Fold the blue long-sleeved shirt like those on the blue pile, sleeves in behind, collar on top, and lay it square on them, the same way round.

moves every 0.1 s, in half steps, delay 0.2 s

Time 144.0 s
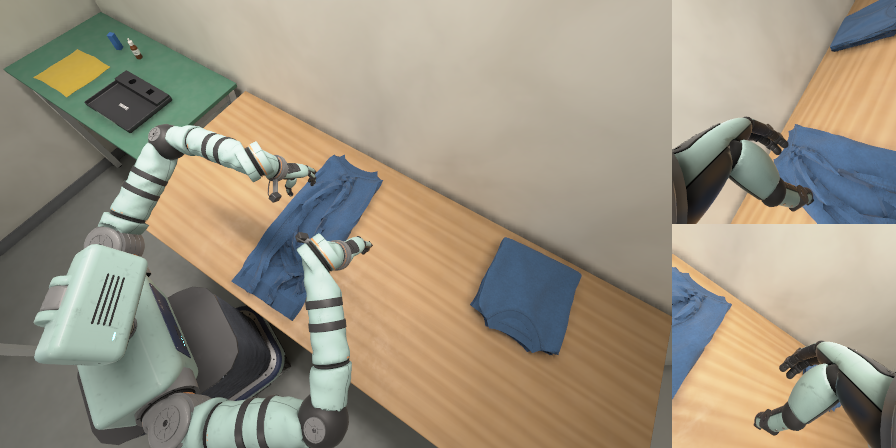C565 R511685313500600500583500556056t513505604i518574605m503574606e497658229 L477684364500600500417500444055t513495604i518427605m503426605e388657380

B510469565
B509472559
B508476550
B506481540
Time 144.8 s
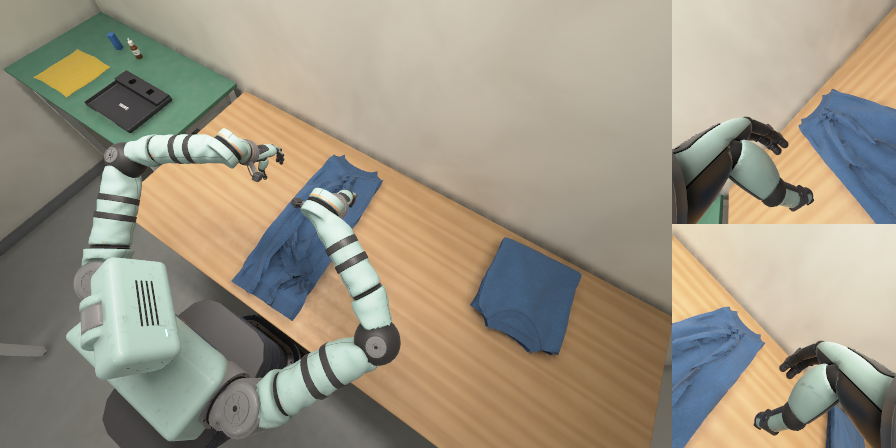C565 R505685345500600500558500582056t513505604i518574605m503574606e521658259 L455685381500600500443500418055t513495604i518427605m503426605e367657365

hold
hold
hold
hold
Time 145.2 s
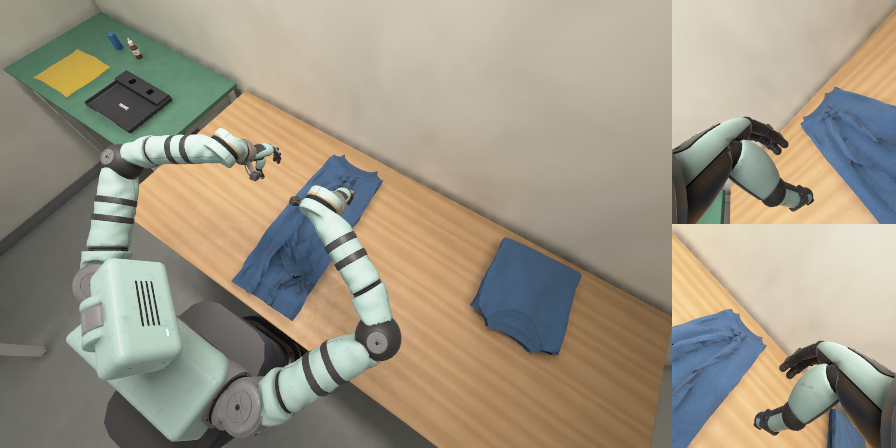C565 R504685347500600500556500583056t513505604i518574605m503574606e521658261 L452684381500600500444500417055t513495604i518427605m503426605e366657364

hold
hold
hold
R498502498 L498502500
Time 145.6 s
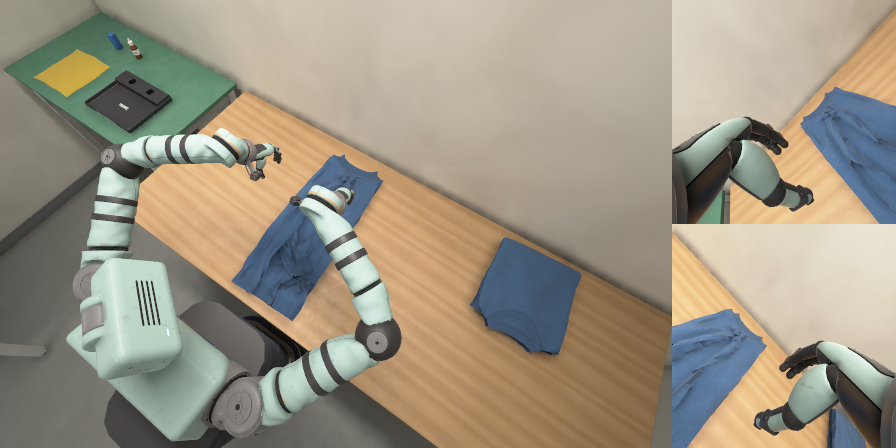C565 R504685347500600500556500583056t513505604i518574605m503574606e521658261 L453684381500600500444500417055t513495604i518427605m503426605e366657364

R500516500e503518506 L500516500e505520507
R502530502e507530509 L502530500e509532509
R502542502498500502500e511542511 L502542502498500502500e506542513
R500550502e513548512 L500550502e506548517
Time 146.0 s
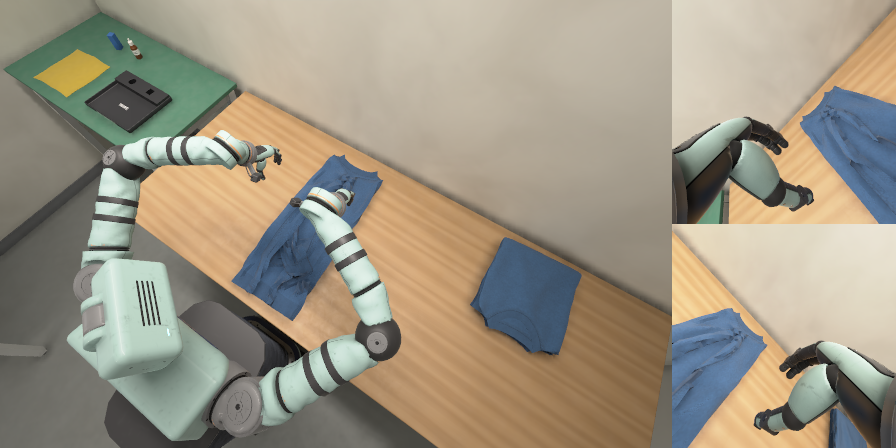C565 R504686347500600500556500583056t513505604i518574605m503574606e522659261 L453686382500600500444500417055t513495604i518427605m503426605e366658365

R500540500e511540509 L500540500e504544515
R498526496e509532509 L498526498e506536513
R497524496e509532509 L497524496e505532511
R496526498e509534511 L498526496e505534509
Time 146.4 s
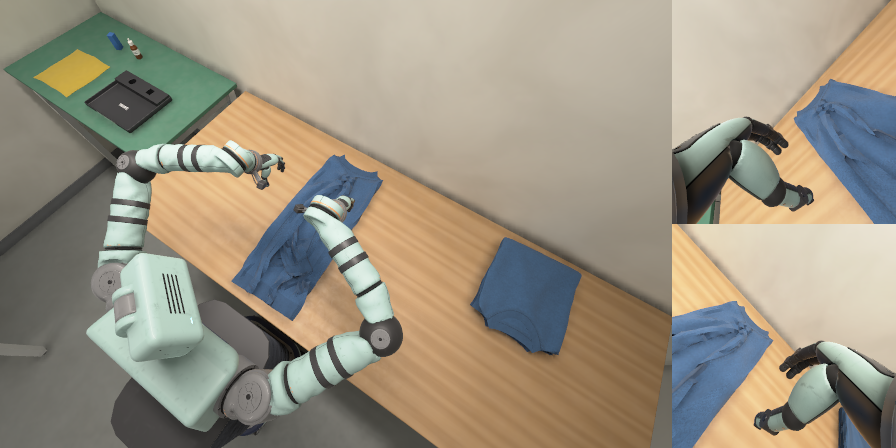C565 R505697348499600499556502583056t513505604i518574605m503574606e524668262 L453697383499600499444499417055t513495604i518427605m503426605e367667368

R500532500e509540511 L500532498e506540513
R502542500e513548512 L500540500e508546515
R500538500e512548514 L500536500e506546515
R498534498e511544511 L498534498e506546515
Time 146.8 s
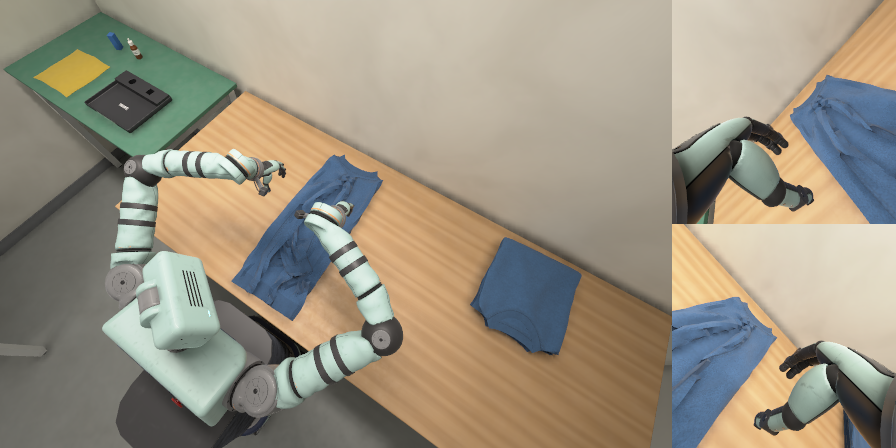C565 R505706348499600499556501583056t513505604i518574605m503574606e526675263 L453706382499600499444499417055t513495604i518427605m503426605e367675370

R497536496e513546512 L497536496e506550517
R497530496e510544513 L497532496e508544515
R497526496e509538511 L498526498e506538513
R498528496e508540513 L498528498e508542513
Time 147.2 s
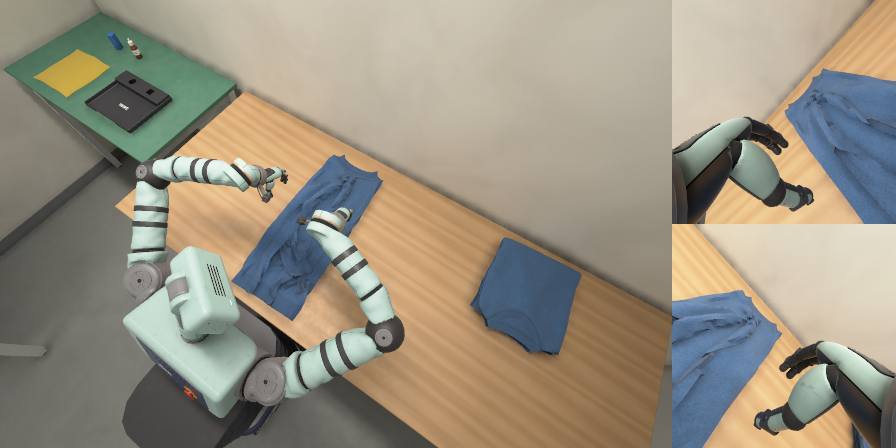C565 R505715348499600499556501583056t513505604i518574605m503574606e529685265 L453715383499600499444499417055t513495604i518427605m503426605e367685374

R498530496e510544513 L498530496e508546515
R497522496e509538511 L497524496e506540513
R495508495e505528509 L495508493502500498500e505528507
R495496493502500498500e502512504 L495494491e504512502
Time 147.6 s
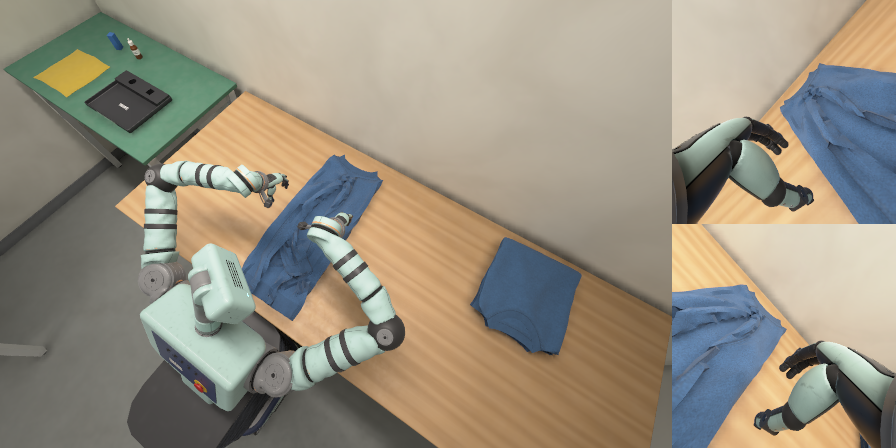C565 R505721347499600499556501583056t513505604i518574605m503574606e532694267 L453721382499600499444499417055t513495604i518427605m503426605e368693377

L497492494e504502500
hold
hold
hold
